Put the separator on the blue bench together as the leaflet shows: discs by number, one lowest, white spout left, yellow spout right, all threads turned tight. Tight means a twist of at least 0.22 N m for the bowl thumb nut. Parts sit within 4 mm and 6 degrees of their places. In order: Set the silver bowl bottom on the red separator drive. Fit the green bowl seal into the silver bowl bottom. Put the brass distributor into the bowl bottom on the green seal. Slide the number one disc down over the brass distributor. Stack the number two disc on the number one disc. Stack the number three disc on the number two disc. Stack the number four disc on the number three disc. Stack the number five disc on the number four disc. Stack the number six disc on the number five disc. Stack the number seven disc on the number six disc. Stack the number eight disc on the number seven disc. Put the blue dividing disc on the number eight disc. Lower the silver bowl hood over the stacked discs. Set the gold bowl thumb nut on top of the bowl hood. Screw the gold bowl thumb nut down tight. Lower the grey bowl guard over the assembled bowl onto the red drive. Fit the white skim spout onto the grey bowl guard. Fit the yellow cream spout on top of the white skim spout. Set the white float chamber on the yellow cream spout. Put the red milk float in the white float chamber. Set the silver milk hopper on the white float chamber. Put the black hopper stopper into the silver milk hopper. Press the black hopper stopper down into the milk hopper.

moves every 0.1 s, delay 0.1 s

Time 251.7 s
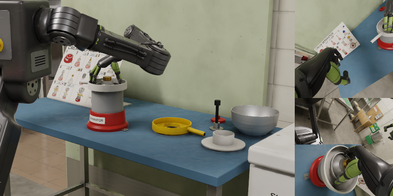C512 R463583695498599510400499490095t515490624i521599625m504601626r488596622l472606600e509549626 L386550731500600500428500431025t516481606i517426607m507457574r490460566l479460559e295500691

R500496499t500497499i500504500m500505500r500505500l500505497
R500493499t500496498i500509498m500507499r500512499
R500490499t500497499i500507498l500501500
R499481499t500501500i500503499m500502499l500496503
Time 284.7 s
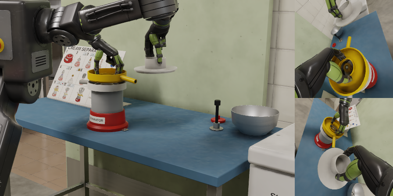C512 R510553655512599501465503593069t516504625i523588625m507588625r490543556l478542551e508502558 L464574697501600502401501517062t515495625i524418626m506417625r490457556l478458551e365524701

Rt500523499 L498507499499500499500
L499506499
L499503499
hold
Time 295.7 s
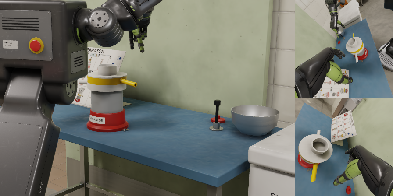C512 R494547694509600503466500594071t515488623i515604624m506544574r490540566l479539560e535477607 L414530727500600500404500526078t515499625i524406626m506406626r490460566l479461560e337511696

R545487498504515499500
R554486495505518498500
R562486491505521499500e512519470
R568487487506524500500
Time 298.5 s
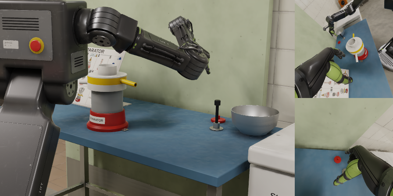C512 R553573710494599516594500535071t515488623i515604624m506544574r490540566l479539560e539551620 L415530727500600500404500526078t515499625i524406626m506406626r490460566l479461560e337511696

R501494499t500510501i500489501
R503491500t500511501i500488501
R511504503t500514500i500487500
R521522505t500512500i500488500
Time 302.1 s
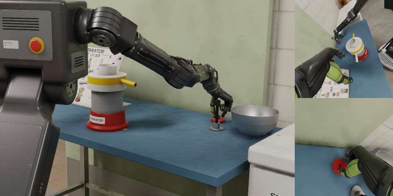C512 R580619717494598517593500536012t515527625i516566626m506543575r490540567l479539560e529561629 L415530727500600500404500527078t515499625i524406626m506406626r490460566l479461560e337511696

Rt500505500i501493500
Rt500505500i501493500
R499499499t500501499i500497499r500500499
R499499499t500506498i501493497m500500499l500500499
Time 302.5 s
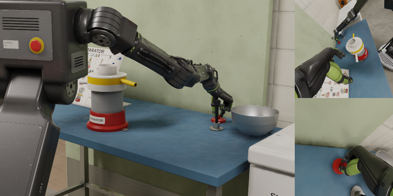C512 R580619717494598517593500536003t515533625i516559627m506543575r490540567l479539560e529561629 L415530727500600500404500526078t515499625i524406626m506406626r490460566l479461560e337511696

Rt501511497i502490496m500500497r500500497l500500497
Rt501513496i502488496r500500497l501500497
Rm500500497r500500497
Rm500500497r500500497l501501498
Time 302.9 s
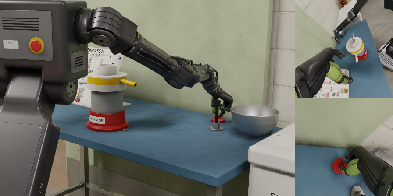C512 R580619717494598517593500536002t515534624i516557626m506543572r490540564l479539558e529561629 L415530727500600500404500526078t515499625i524406626m506406626r490460566l479461560e337511696

Rm500500497r500500497l501500498
Rm500500497r500500497l500500498
R499497499m500500497r500500497l500500498
R499491499
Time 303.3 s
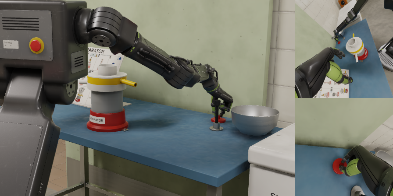C512 R580619717494598517593500536002t515534624i516558626m507544569r490540561l479540555e529561629 L415530727500600500404500527078t515499625i524406626m506406626r490460566l479461560e337511696

R499482499500499500500t502511497m500500497r500501497l500501498e507493497
R496468499500494500500
R490457498500488500500m500500497l500501498
R471458494500484500500
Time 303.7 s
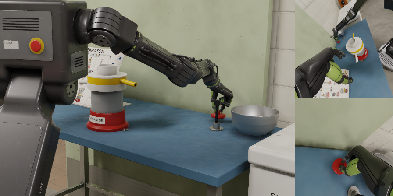C512 R579612717493598517592500539002t515534624i516557626m507544565r490541557l479541552e532559627 L415530727500600500404500526078t515499625i524406626m506406626r490460566l479461560e337511696

R453465491500482500500m500501498r499501499l500501499
R445469490500481500500
R444470490500480501500
R443470491500480501500t503512497r500502500e508491485
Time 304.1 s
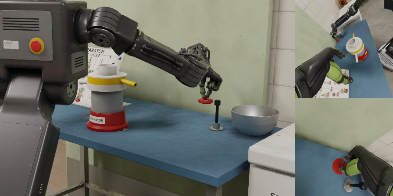C512 R562596714490598515579499561002t515534624i516557626m507545563r490541556l478542551e538557615 L415530727500600500404500527078t515499625i524406626m506406626r490460566l479461560e337511696

R443470491499481501500
R444470490499481501500
R444470491500480501500
R444469491500480501500
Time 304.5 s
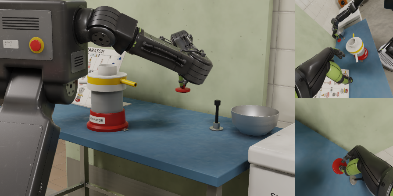C512 R538584709486599510558499582002t515534625i516557626m507545563r490543556l478542551e541553609 L415530727500600500404500527078t515499625i524406626m506406626r490460566l479461560e337511696

R443469491500481501500
R443469491500481501500
R443470491500481501500
R443470491500481500500
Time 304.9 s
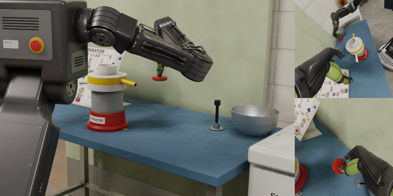C512 R514571705484598506532499595002t515534625i516558626m507545563r490543556l478542551e541552612 L415530727500600500404500527078t515499625i524406626m506406626r490460566l479461560e337511696

R443469491500480500500
R444469491499480501500
R444470491499481501500
R445470491500482500500e485489537
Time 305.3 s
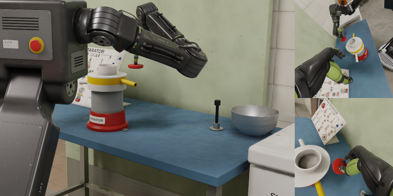C512 R489558701483599501503500600002t515534625i516558626m507545563r490543556l478542551e538550624 L414530727500600500404500527078t515499625i524406626m506406626r490460566l479461560e337511696

R447473491500482500500
R458488492500482501500
R471503494500484501500
R486512497500489501500
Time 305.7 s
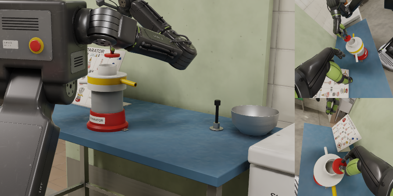C512 R467548697484599496476500597002t515534625i516558626m507545563r490543556l478542551e531546638 L414530727500600500404500527078t515499625i524406626m506406626r490460566l479461560e337511696

R496513499500494501500
R501509499
R501504499500499500500
hold
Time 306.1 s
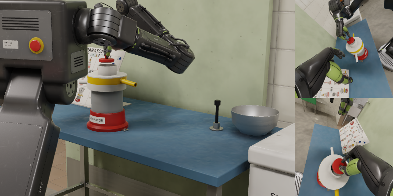C512 R463554697484599494465500594002t515534625i516558626m507545563r490543556l478542551e530550638 L414530727500600500404500527078t515499625i524406626m506406626r490460566l479461560e337511696

hold
R500499499
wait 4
R501500499
hold
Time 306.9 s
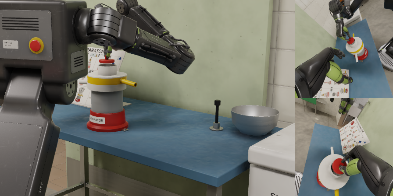C512 R464554697484599494464500593002t515534625i516558626m507545563r490543556l478542551e530550638 L414530727500600500404500526078t515499625i524406626m506406626r490460566l479461560e337511696

hold
hold
R500503498501500500500
R500507498502500501500
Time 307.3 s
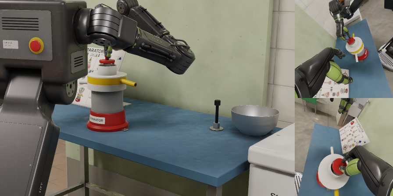C512 R464554697484599494464500593002t515534625i516558626m507545563r490543556l478542551e530550637 L414530727500600500404500526078t515499625i524406626m506406626r490460566l479461560e337511696

R501511498
R500513498
R500516499
R500517499
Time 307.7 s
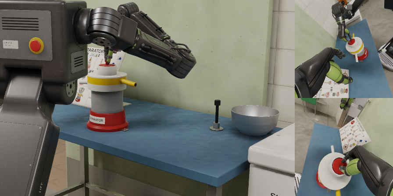C512 R464560697483598496464498593002t515534625i516558626m507545563r490543556l478542551e530553634 L414530727500600500404500527078t515499625i524406626m506406626r490460566l479461560e337511696

R500513499
R500507499
R500503499
hold
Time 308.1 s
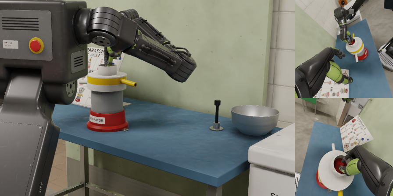C512 R464565697483598496464498593002t515534625i516558626m507545563r490543556l478542551e531556631 L414530727500600500404500526078t515499625i524406626m506406626r490460566l479461560e337511696

hold
Rt502509497i501491497
Rt501503499i501497499
Rt500499500i500501500
Rt500497500i500503500
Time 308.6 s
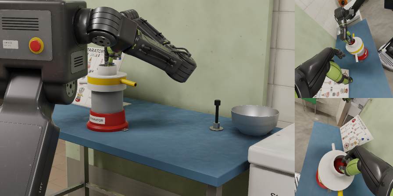C512 R464565697483598496464498593003t516533625i516558626m507545563r490543556l478542551e531556631 L414530727500600500404500526078t515499625i524406626m506406626r490460566l479461560e337511696

Rt500496500i499504500
hold
Rt500499500i500503500m500499503r500499502l500499502
Rt500501500i500501500m500500504r500498504l501498503
